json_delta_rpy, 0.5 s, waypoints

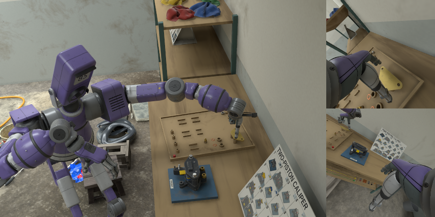R 482 -54 1089, 0 1 -100, 67 74 1, 96, tips 15 -12 123, 21 106 124, 4 106 125, -13 107 122. L 425 680 895, -3 -4 -100, 74 -68 1, 96, tips 15 12 123, 24 -102 126, 7 -106 126, -10 -40 66. Base. Camera 1479 -371 2014, -71 43 -55, 56 83 -7

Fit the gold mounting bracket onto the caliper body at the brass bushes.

{"right": {"position": {"x": -0.3, "y": 0.0, "z": 0.1}}, "left": {"position": {"x": -2.3, "y": 4.5, "z": -30.0}, "rotation": {"roll": 0.7, "pitch": -0.5, "yaw": 2.2}, "thumb": {"thumb_x": 0.1, "thumb_y": 0.2, "thumb_z": 0.0}, "index": {"index_x": 0.3, "index_y": -3.9, "index_z": -1.4}, "middle": {"middle_x": 0.0, "middle_y": -0.2, "middle_z": 0.0}, "ring": {"ring_x": 0.0, "ring_y": 0.0, "ring_z": 0.1}}, "base": {"forward": -0.1, "left": 0.0, "turn_left": 0.0}}
